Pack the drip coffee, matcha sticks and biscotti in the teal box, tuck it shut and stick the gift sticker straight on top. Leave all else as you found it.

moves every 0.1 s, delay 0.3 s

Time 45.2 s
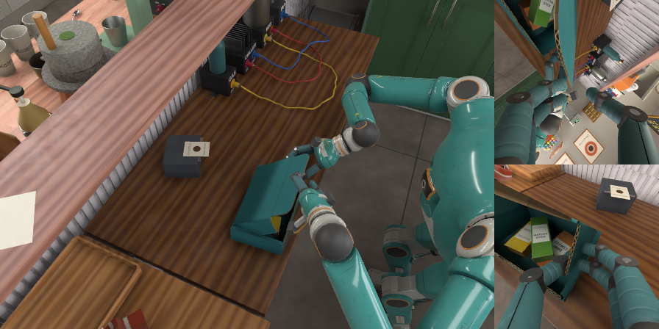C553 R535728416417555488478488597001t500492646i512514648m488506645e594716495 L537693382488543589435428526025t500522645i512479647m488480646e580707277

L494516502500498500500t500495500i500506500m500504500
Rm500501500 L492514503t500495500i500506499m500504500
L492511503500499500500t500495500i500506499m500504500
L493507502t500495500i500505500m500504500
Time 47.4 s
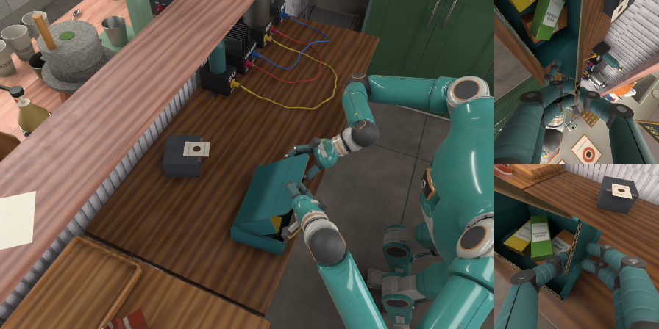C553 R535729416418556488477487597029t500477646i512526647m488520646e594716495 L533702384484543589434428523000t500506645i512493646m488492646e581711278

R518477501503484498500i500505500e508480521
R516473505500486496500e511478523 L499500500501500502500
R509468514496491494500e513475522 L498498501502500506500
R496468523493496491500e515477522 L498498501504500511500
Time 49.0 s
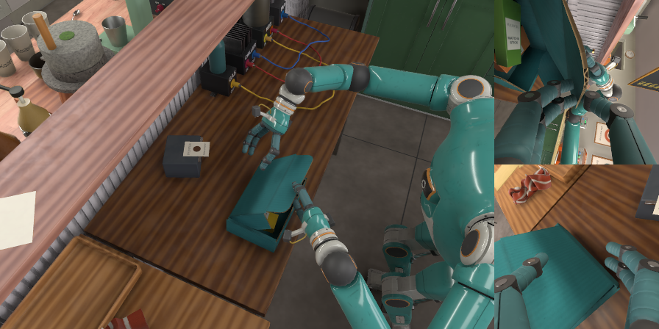C553 R506714409457571444458539582079t500451646i512548647m488548647e584702482 L533704384468507594490401503000t500507645i512490647m488495644e597737280

R497531481496502495500 L501509500507500518500m500512495
R507526492 L501509500505500516500
R512518495 L501507501503500512500
R511511497 L499507500503500511500
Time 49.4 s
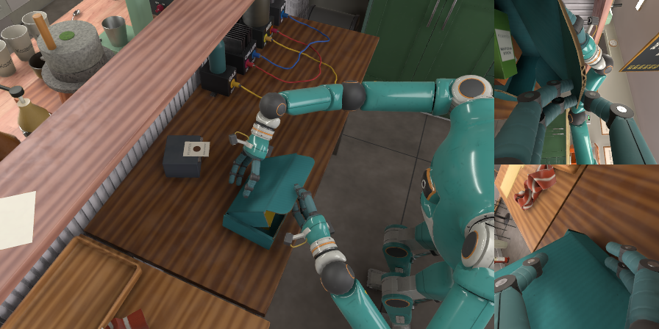C553 R499725394466570437467554577079t500451646i512548647m488548647e581705468 L534707383468490594514401494000t500507645i512489647m488495644e604751289

R507507498 L497512500504500513500
R505507499502498500500 L494517501504500511500
Rt500502500 L493520501502499506500
L493517501
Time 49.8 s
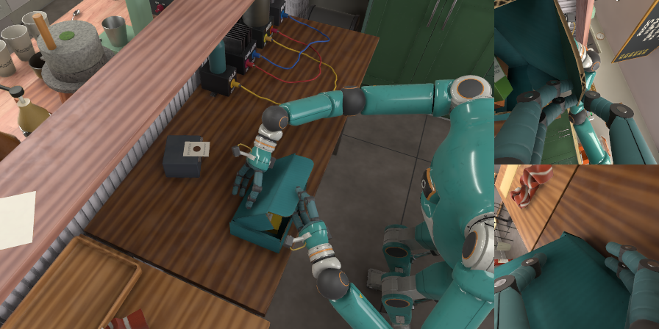C553 R502730392465568436469556577081t500450646i512548647m488548647e582709471 L535710384471480594531406489000t500507645i512490646m488496645e609760298

Rt500503500 Li500520490m500514493
hold
hold
R503506500503501500500 L495503500497499492500t500481490i500515493m500513494
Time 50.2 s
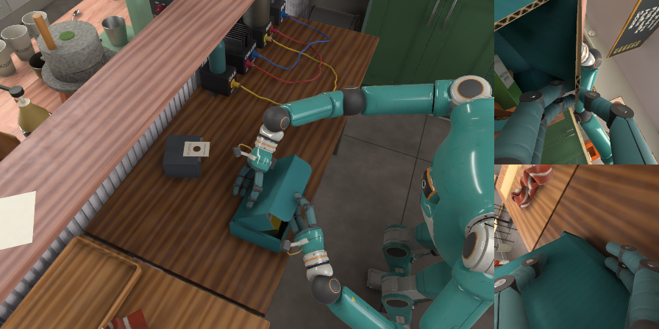C553 R502730392465568436469556577081t500449645i512548647m488548647e582710471 L534717384473475593539409486000t500507645i512493646m488493646e612764303

R502506501503505500500t500504500 L496504500495498484500t500493497i500505498m500504498
L496506500493497480500t500501500i500499500m500500499
R500505500502501500500t500505500 L497508500493496480500t500502500i500497500m500499500
R500505500502500500500 L498509499493497480500t500502499i500495500m500499499e492475471
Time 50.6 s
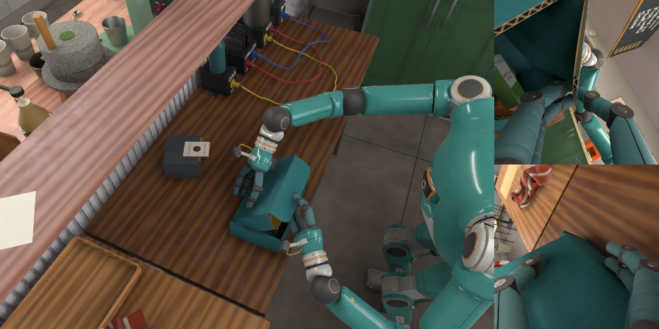C553 R502730393463568437471556578082t500449645i512548647m488548647e583710472 L534717384471479593532406489000t500507645i512494646m488491646e611761299

R501504500 L499509499493497480500t500502499i500494500m500498499e490474474
L499510499492497480500t500510499i500487501m500489500
L500510499492497480500t500514499i500487501m500486501
Rt500504501 L500510499492497480500t500513499i500490501m500490501
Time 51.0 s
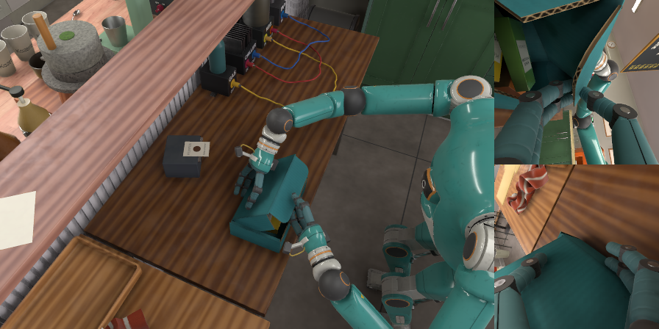C553 R502731393461569439473555579080t500450645i512548647m488548647e583710472 L534720384464496593506400498007t500514646i512491646m488488646e608751286

R501503500502499501500 L500510499492497480500t500508499m500496500
R501504500503499501500 L499510499492497481500t500504499
R501505500503499501500 L499510499492497481500
R502505499504498502500 L498510499491497480500t500498500i500499500
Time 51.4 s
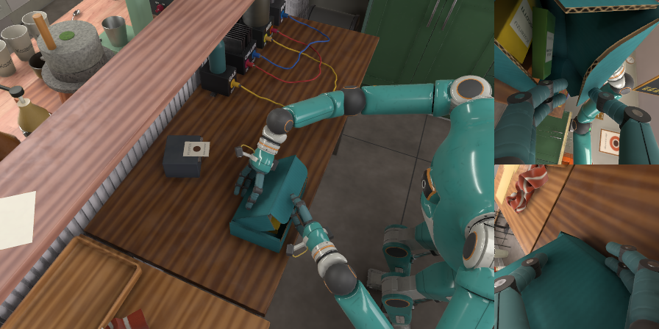C553 R502731393461569439473555579080t500451646i512548647m488548647e583710472 L535724384462516591478403508034t500529645i512478647m488476647e603740279

R502505499505497504500t500503500 L498509499491497480500t500496501
R502506499506497505500 L498508499491497480500t500496501
R502506499506497505500 L499509499491497482500t500496501
R502506499507497505500 L499510499493497488500
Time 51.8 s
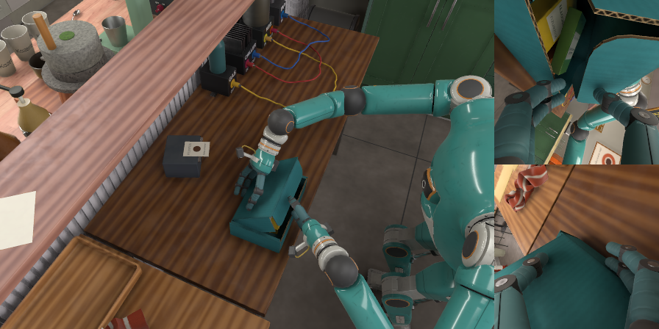C553 R503731392460570440469551580079t500452646i512548647m488548647e583710472 L535727384466535587453413517036t500530644i512477647m488476647e596733277

R503507499507497505500t500502499m500499499 L501511498495496494500
R503506499508497506500 L504511497496496498500
R503506500508497506500 L506511497496496500500t500504502
R502506500t500501500 L504507498t500505502
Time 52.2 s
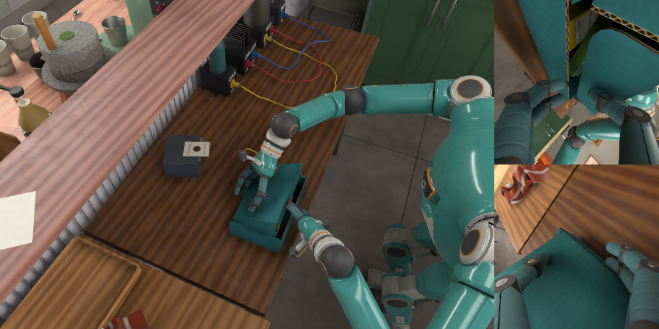C553 R503733392457571444463542582079t500452646i512548647m488548647e583710473 L536731384472550582436427522028t500522644i512476647m488476647e592728278

Rm500501501 Lt500506502
Lt500507502
Rt500500501 Lt500508502
R502505501503499500500 L500500499
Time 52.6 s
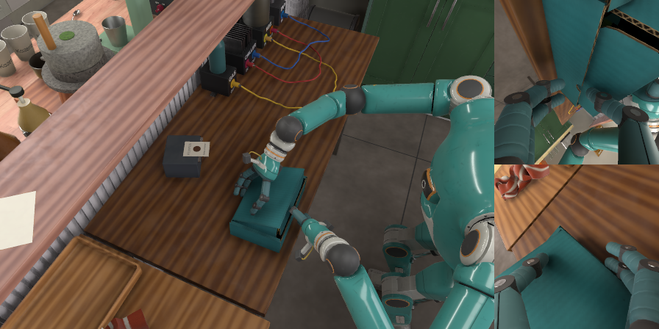C553 R504733391453571447458535584078t500452645i512548647m488547646e583710473 L538734383469553579435428523028t500521645i512476647m488476647e593728276

R502507500506498503500 L506498496t500509502
R502510499509497505500 L512496494
R502509499510497507500 L512494494
R502507499510497507500 L510493496t500499499
R501507500510498506500t500499500 L507491497t500496499
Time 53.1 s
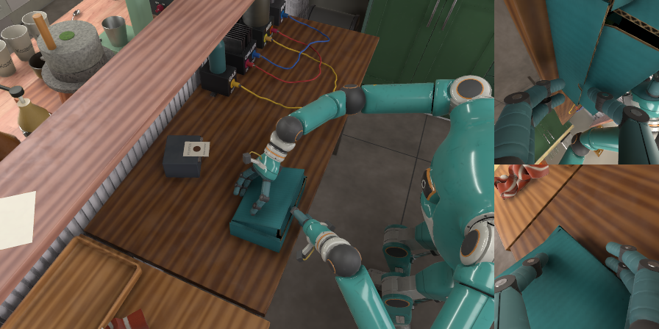C553 R504734391452571449456531585080t500451646i512548647m488548647e583710473 L540734382469553579435428523033t500527646i512476647m488476647e595728275

R501508500509498505500e499496500 L505491497t500496499
R501505500506499504500e500496502 L504490497t500497499
R501505501 L504489498
R500497501 L500487500
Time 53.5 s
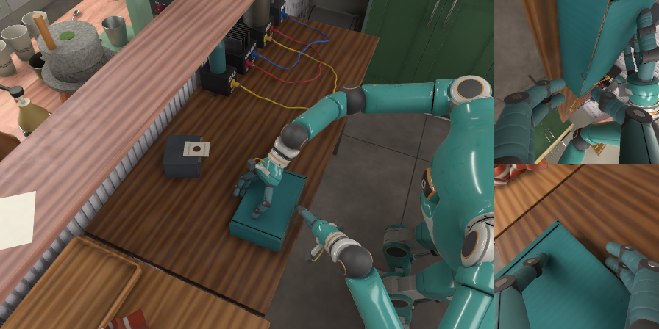C553 R504736391447572456451516586080t500451646i512548647m488548647e583709473 L544730380469553579435428522034t500527646i512476647m488476647e596725273

R500486502 L497486501
R503475507500501499500t500501500 L495485502
R508474515498502497500 L494485503
R517482529495505494500 L491484505499499500500
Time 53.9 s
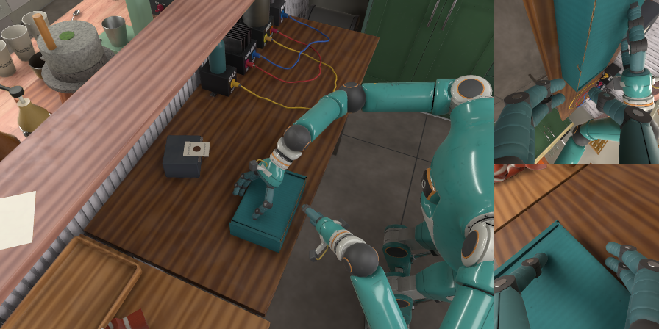C553 R504735391445572458451513586081t500450646i512548647m488548647e582707473 L545725380469553579435428523032t500525645i512476647m488476647e595722272

R525490539492507492500e515502539 L488484508499498501500
R528494544491508491500 L479486518499495502500
R528494544491508491500 L469490529499492503500
R528494544491508491500 L464495536498491504500
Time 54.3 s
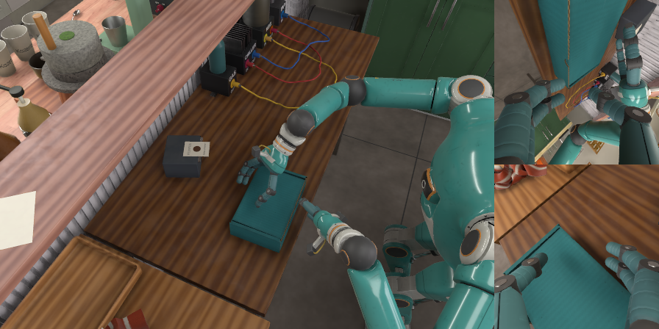C553 R509726400448574457456520588080t500451646i512548647m488548647e586705484 L542719381468553578434428523032t500525645i512476647m488476647e588718275

R529494544491508490500 L462500539498491504500
R529494543492508490500e529500537 L463504540498491504500
R528494543492507491500e532498536 L464506540498491504500
R528494542491507491500 L464508540498490504500
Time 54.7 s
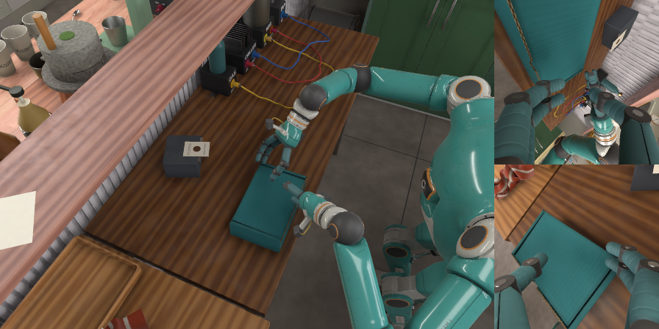C553 R521723419452574453471537588080t500451646i512548647m488548647e596708501 L528715394458553573436425517032t500525645i512476647m488476647e572718290

R526494540492507491500 L463509540498490505500
R521496531494506493500 L462511539498490505500
R514497520496504496500 L462511538498490504500
R506498510498502498500 L461512537498491504500
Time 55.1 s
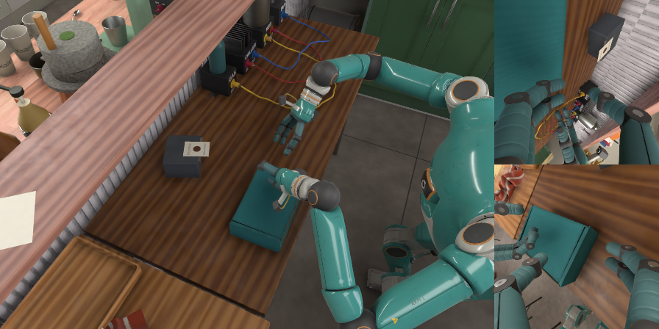C553 R533720438457574449487551585080t500451646i512548647m488548647e610707516 L512718411445553565438423511032t500525645i512476647m488476647e561721312

R501499503499500499500 L461513536498491504500
L461515534498490504500
L463516532498491504500
L471514525498493503500
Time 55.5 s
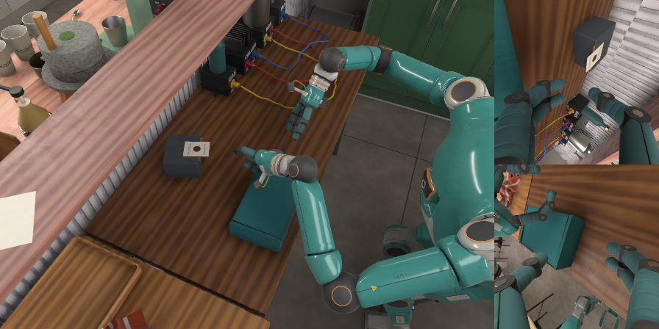C553 R538719446458574448495555583080t500451646i512548647m488548647e615707520 L495722427434551555441419505032t500525645i512476647m488476647e557722333

L480511516499495502500
L490507507
hold
R500500500
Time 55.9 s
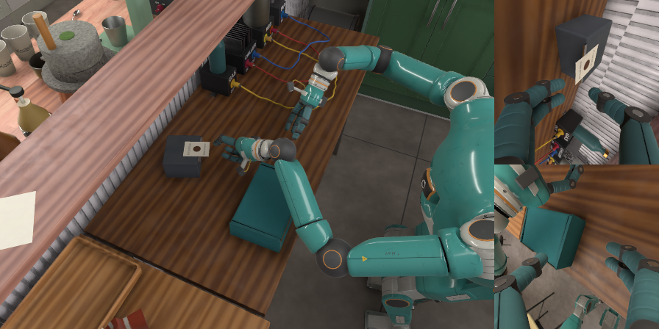C553 R538719446458574447494556583080t500451646i512548647m488548647e615707519 L481727439426550545445417501032t500525645i512476647m488476647e556720349

L500501500
hold
hold
hold
R500501501
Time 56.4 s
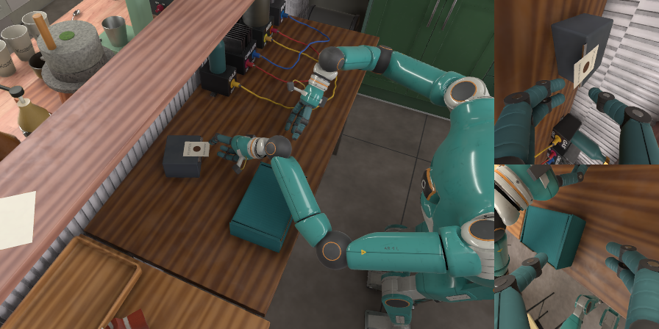C553 R538719446458574447494556583080t500451646i512548647m488548647e615707519 L479729440425549544445416501032t500525645i512476647m488476647e557720350

hold
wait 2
R500499500t500508500i500493500m500492500 L495504500t500496500i500506500m500505500
Rt500511500i500489500m500488500 L491508501
Rt500510500i500489500m500488500 L489509502t500496500m500505500
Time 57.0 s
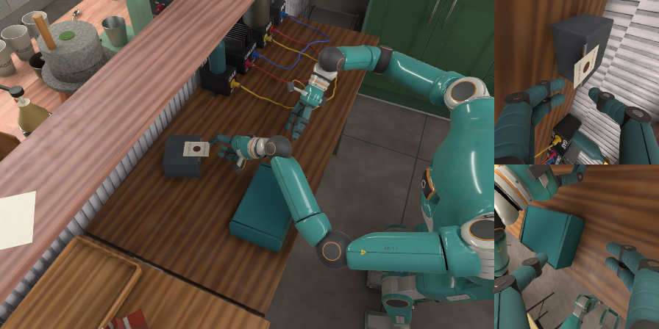C553 R538719446458574447494556583080t500451646i512548647m488548647e615707520 L479729440425549544445416501032t500525645i512476647m488476647e557720350

Rt500510500i500488500m500488500 L489507502500501501500t500499500i500502499m500501500
Rt500511500i500488500m500488500 L489505501t500495499i500505499m500504499
Rt500512500i500487500m500488500 L490503500t500499500i500502500m500501500
Rt500512500i500487500m500487500 L492501500t500495499i500504499m500505499
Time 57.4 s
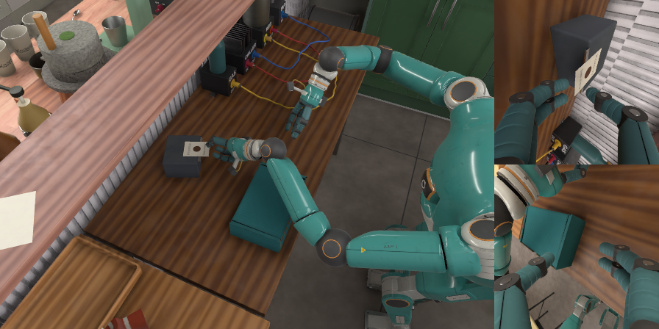C553 R538719446458574447494556583055t500463646i512536647m488535647e615707520 L475732441425549545446416501022t500521645i512482647m488481647e557719352

Rt500513500i500487500m500487500 L493500500t500500501i500498500m500499500
Rt500503499i500497499m500497499 L496500500
Rt500507498i500493498m500494498
Rt500502499i500498499m500498499
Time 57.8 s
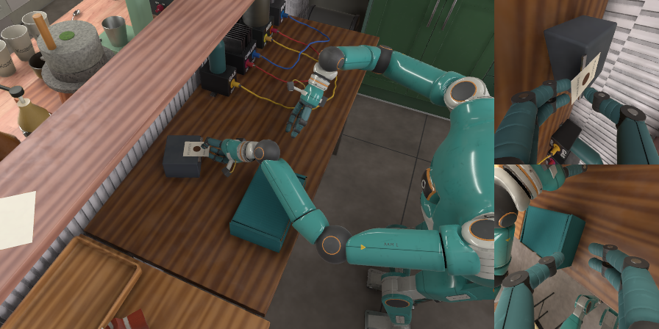C553 R538719446458574447494556583025t500478646i512520647m488520647e615707520 L471733441425549545446416501016t500517645i512485646m488484646e557718354

Rt500507499i500494499m500495499
Rt500509497i500493498m500493498
Rt500511496i500491497m500492497
Rt500498501i500501501m500502501 Lt500494501i500504501m500504501
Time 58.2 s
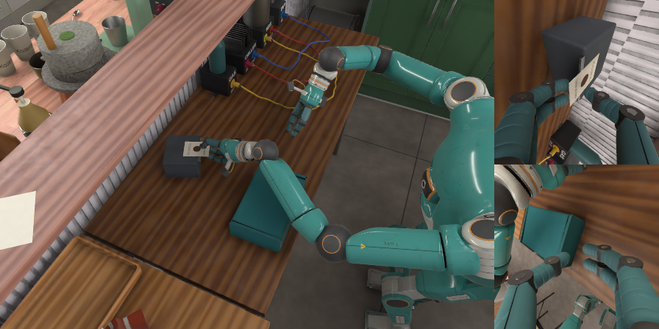C553 R538719446458574447494556583015t500483644i512515646m488516646e615707520 L471733440425549545446416501019t500519646i512483646m488482646e557718354

Rt500493503i500505502
Lt500493500i500504501m500504501
Rt500497502m500502501 Lt500494499i500505500m500505500
Li500506499m500506499
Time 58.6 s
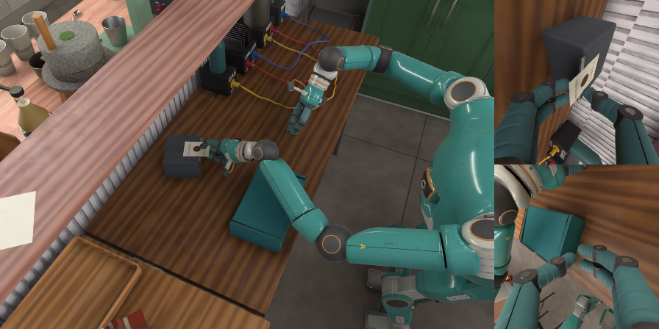C553 R538719446458574447494556583009t500487644i512512646m488513645e615707520 L471733440425549545446416501013t500515647i512485647m488484647e557718354

Lm500506499
hold
Lm500502500
hold
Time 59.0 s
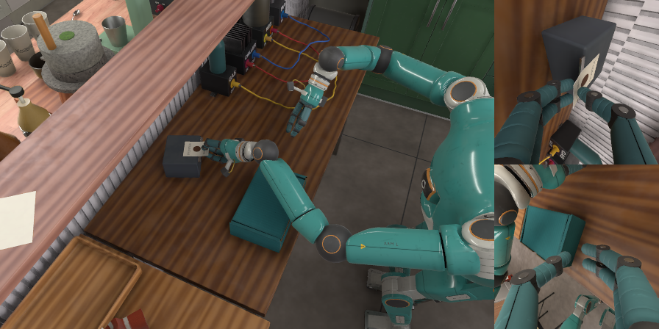C553 R538719446458574447494556583014t500484646i512515646m488515646e615707520 L471733440425549545446416501002t500509646i512491647m488490647e557718354

Lt500499499
hold
hold
L500493500
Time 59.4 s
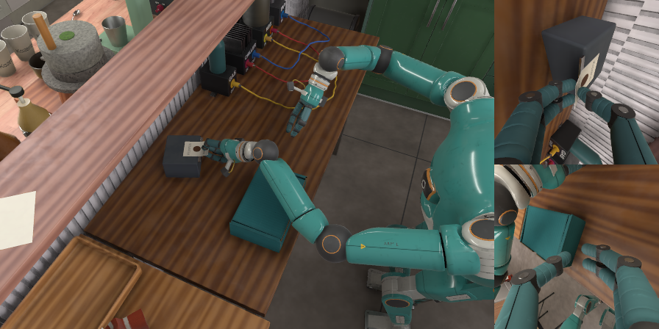C553 R538719446458574447494556583014t500484646i512515646m488515646e615707520 L471733440425549545446416501001t500509645i512491647m488491647e557718354

L500485501t500498500
L502476501t500499500
L506472499500500499500
L514469492500502499500t500501500
L522472485500505498500
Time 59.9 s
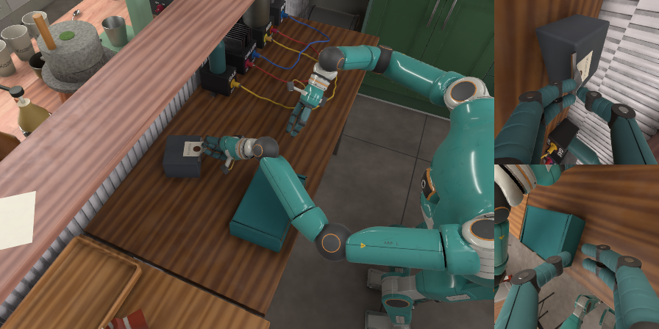C553 R538719446458574447494556583014t500484646i512515646m488515646e615707520 L471727441425549545446416501000t500508645i512491647m488492647e556715354

L529479475499507498500
R499499498 L535488468499508497500
R495499490 L537494463499508497500e502506450
R490500481 L536497460500508497500e505505449
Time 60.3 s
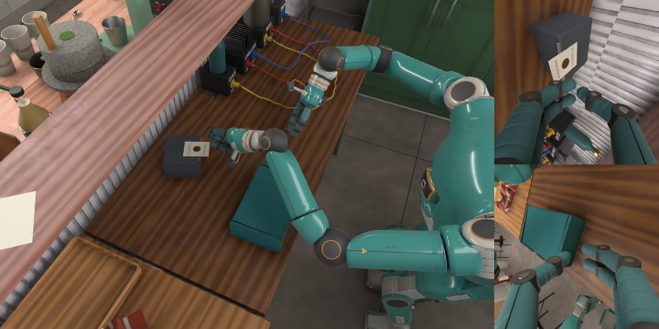C553 R538719446458574447494556583014t500484646i512515646m488515646e615707520 L480715435429550549444417505000t500509645i512491647m488492647e554713344

R485500473 L534499459500508497500e508504449
R483500470 L534500459499508497500
R483499469 L536500461499508497500
R484499469 L539500463499508497500
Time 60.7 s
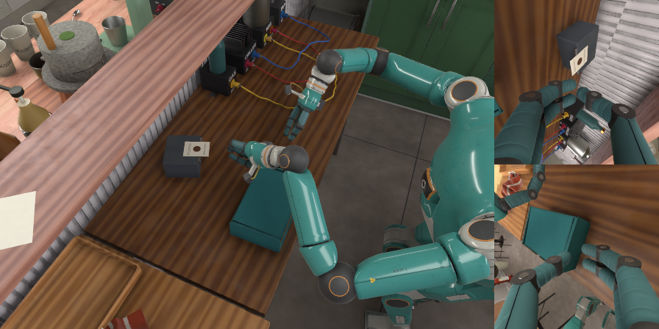C553 R534719439458574447494556583014t500484646i512515646m488515646e609707515 L496713419437553557442419511000t500509645i512491647m488492647e556716323

R484499469 L540503465500508497500
R484499470 L539507467500508497500
R487499475 L532515472499507497500
R491499482 L524522479499506497500
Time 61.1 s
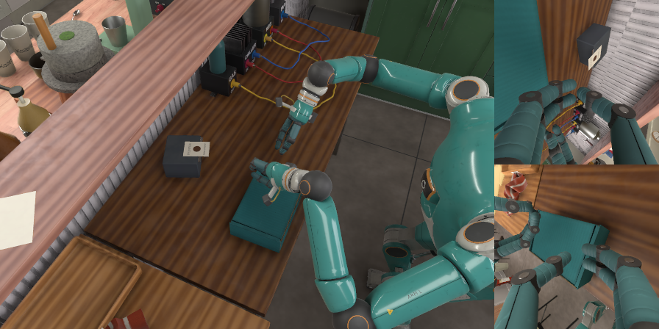C553 R527719425459574447494556583014t500484646i512515646m488515646e599707505 L513713403445556563441421519000t500509645i512491647m488492647e563717303

R495500491 L514525489
R498500497 L506524496
L502520499
L502516499
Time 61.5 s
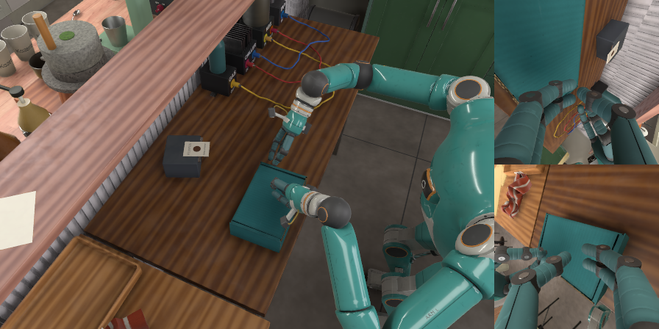C553 R523718417459574448494555583014t500484646i512515646m488515646e593706498 L524722394452558566441423524000t500509645i512491647m488492647e572719290

L502509500
hold
hold
hold
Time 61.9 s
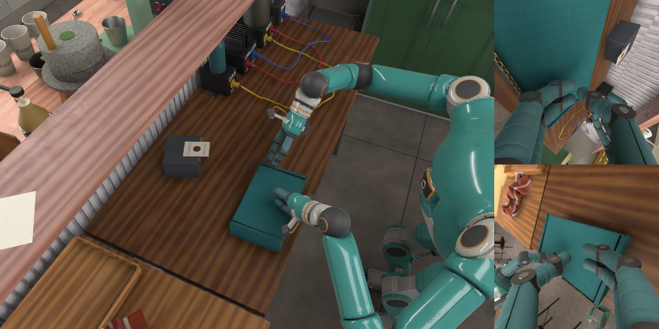C553 R523718417458574447494555583014t500484646i512515646m488515646e593706498 L524728393453558566441423524000t500509645i512491647m488492647e575723289

R505501510 L498487501t500509500i500492500m500491500
R510501521e514498519 L494475505500498501500t500516500i500485500m500484500
R515502532500499500500e521500526 L481476518501495502500i500486500
R518503538 L468486532501493502500
R519504540 L462495539500491503500
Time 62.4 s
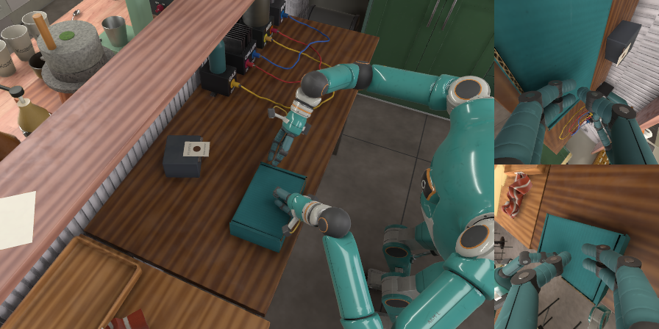C553 R525718420458574448494555583014t500484646i512515646m488515646e596706502 L524725394452558566440423524009t500514645i512488646m488488647e572720291

R518502538500499500500 L462500541500491503500
R514502529 L464503542501491503500
R509501519 L465505543501491504500
R505501509 L465507543501490504500
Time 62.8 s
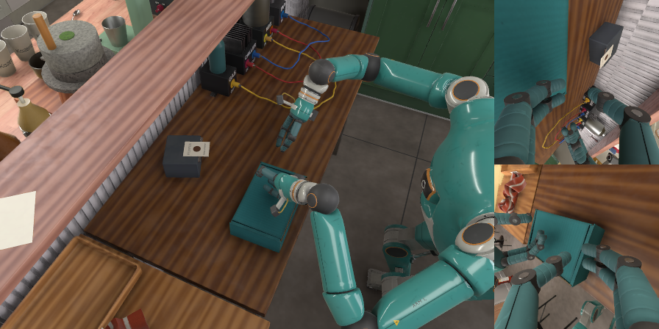C553 R532720436459574447494555583014t500484646i512515646m488515646e608708514 L510720407444556561441421517031t500525645i512477647m488476647e562721310

R501500503 L464509543501490504500
L464510541501491503500
L465512537501492503500
R500500500 L472511528500493503500
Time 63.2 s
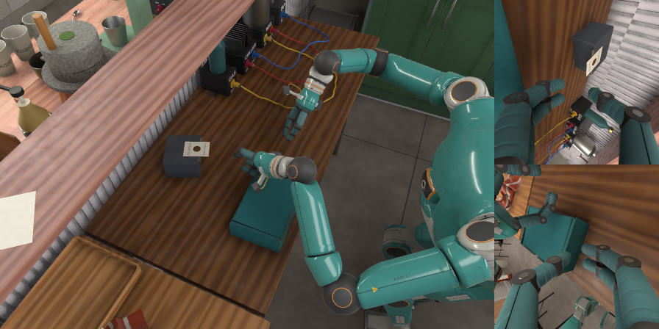C553 R535720443459574447493555583014t500484646i512515646m488515646e612708517 L495722425434552553443419509032t500525645i512476647m488476647e557722333

L481509518500495502500
L490505509
L496502502501499501500
hold
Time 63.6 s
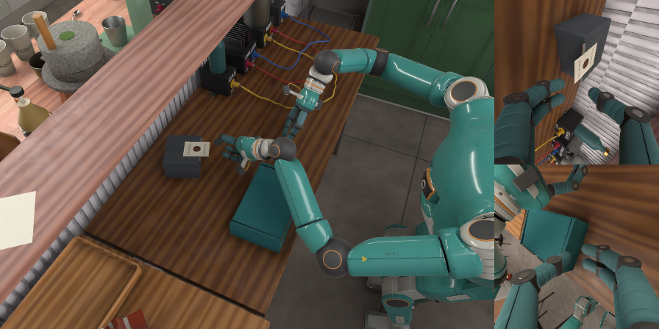C553 R535720443459574447493555583014t500484646i512515646m488515646e612708517 L481726439427550546445417503032t500525645i512476647m488476647e557720350

hold
L496505500t500497500i500504500m500505500
L491510500t500496500i500505500m500506500
L489512500t500496500i500505500m500506500
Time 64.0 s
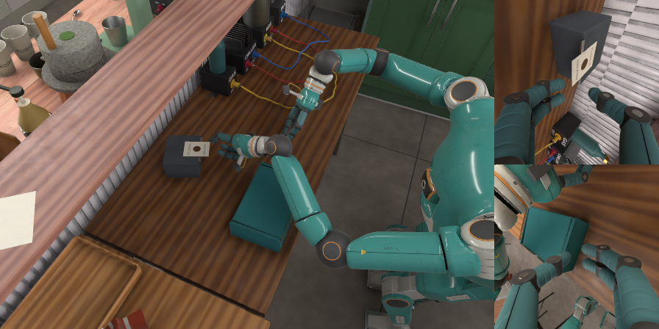C553 R535720443459574447493555583014t500484646i512515646m488515646e612708517 L480727440425549545446416501032t500525645i512476647m488476647e557720351

L489510499t500496500i500504500
L490507500500500501500t500498499i500502499m500503499
L490504500500500502500t500494498i500505498m500506498
L491501500500500502500t500499500i500501500m500502500
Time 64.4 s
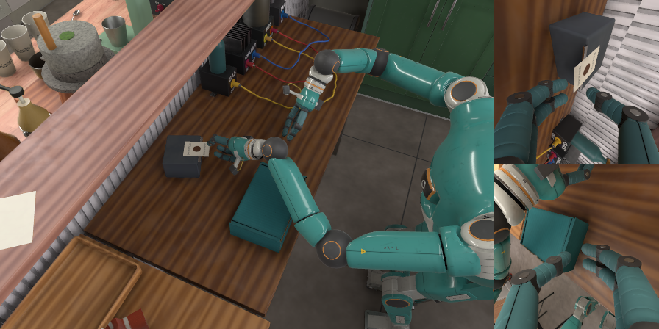C553 R535720443459574447493555583014t500484646i512515646m488515646e612708517 L476731440425549545446416501022t500521645i512481647m488482647e557720352

L493501500500500502500t500496499i500503499m500504499
Lt500492498i500506499m500506498
L499501500t500501501i500499501m500497501
Lt500504502
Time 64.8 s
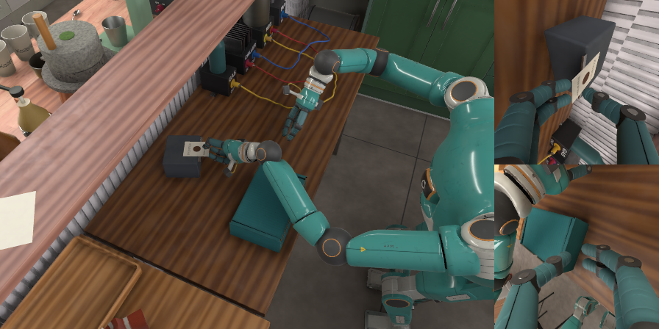C553 R535720443459574447493555583014t500484646i512515646m488515646e612708517 L472732440424547545448415501015t500517644i512484646m488485646e557720353

hold
Lt500495501i500504500m500505500
Li500505500m500505500
Lt500493500i500505500m500506500
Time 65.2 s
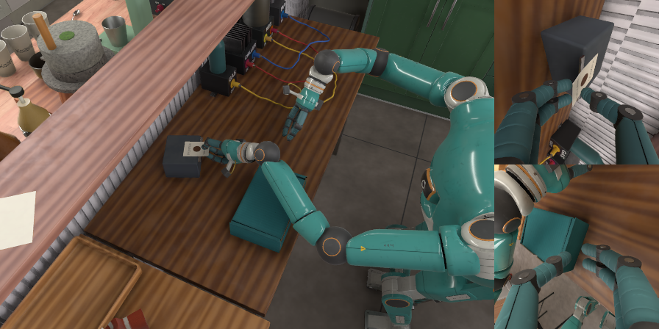C553 R535720443459574447493555583014t500484646i512515646m488515646e612708517 L471733440424546545448414501015t500517645i512484646m488484647e557720353

Lt500494499i500506499m500506499
Lt500496499i500506499m500505499
hold
Lt500498499i500502500m500503499
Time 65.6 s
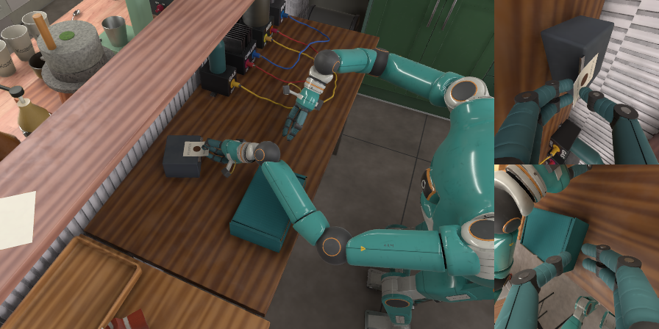C553 R535720443459574447493555583014t500484646i512515646m488515646e612708517 L471733440424546545448414501004t500510645i512489646m488489647e557720353

Lt500496499m500504498
Lt500495498m500506497
Lt500494498m500508497
hold
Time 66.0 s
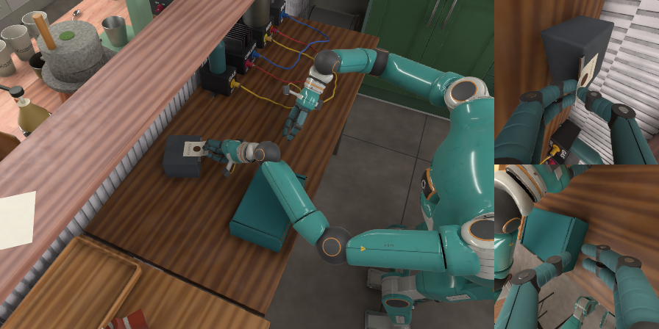C553 R535720443459574447493555583014t500484646i512515646m488515646e612708517 L471733440424546545448414501000t500509645i512494646m488492646e557720353

L500500500m500509496
Lt500494497
hold
L499497500
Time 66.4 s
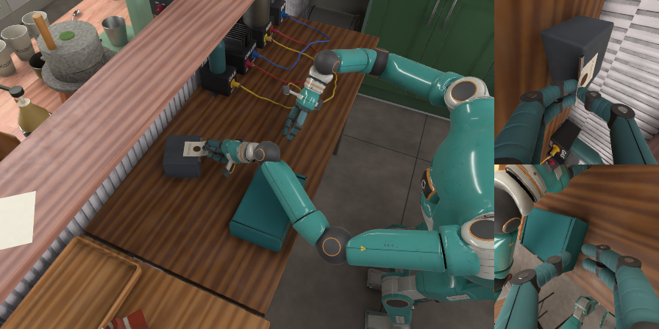C553 R535720443459574447493555583014t500484646i512515646m488515646e612708517 L471733440424546545448414501000t500508645i512494646m488493646e557720353

L499494500
L499491500
L498489500
L498487500
